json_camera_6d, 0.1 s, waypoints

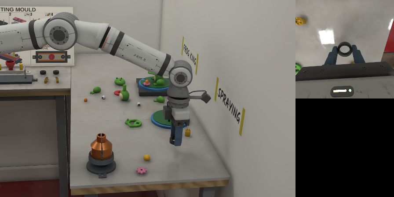R 91 129 1375, -4 91 40, 20 40 -89, 39. Camera 732, 4 -91 -41
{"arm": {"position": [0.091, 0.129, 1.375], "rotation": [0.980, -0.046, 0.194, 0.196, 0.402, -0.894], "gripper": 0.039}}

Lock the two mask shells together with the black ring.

{"arm": {"position": [0.062, 0.110, 1.354], "rotation": [0.980, -0.047, 0.194, 0.196, 0.402, -0.894], "gripper": 0.029}}
